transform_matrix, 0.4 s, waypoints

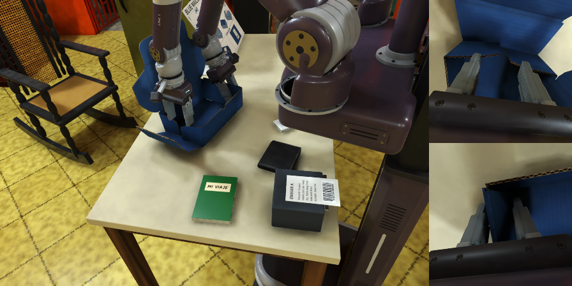R 408 -106 39, -40 2 -92, 3 100 1, 38. L 460 122 86, 1 0 -100, 100 -2 1, 58. Base. Camera -72 679 634, 45 -60 -66, -85 -52 -11
right matrix: -0.915 0.033 -0.403 0.408 0.027 0.999 0.022 -0.106 0.403 0.009 -0.915 0.039; gripper: 0.038
left matrix: 0.024 1.000 0.008 0.460 1.000 -0.024 -0.003 0.122 -0.002 0.008 -1.000 0.086; gripper: 0.058
base: 0.000 0.000 0.000

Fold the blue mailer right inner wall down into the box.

right matrix: -0.891 0.001 -0.453 0.408 0.024 0.999 -0.047 -0.113 0.453 -0.053 -0.890 0.041; gripper: 0.000
left matrix: 0.026 1.000 0.003 0.460 1.000 -0.026 -0.008 0.122 -0.008 0.003 -1.000 0.078; gripper: 0.059
